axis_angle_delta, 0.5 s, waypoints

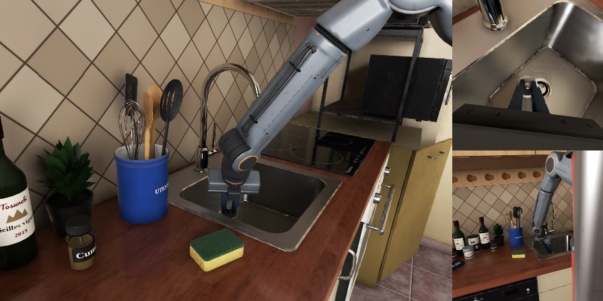R 670 331 84, 48 -22 -85, -43 -90 0, 18. Camera 7 725 527, 82 -46 -32, -47 -88 6

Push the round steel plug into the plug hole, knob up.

position: -1.6 -4.9 -4.8; gripper: 0.1
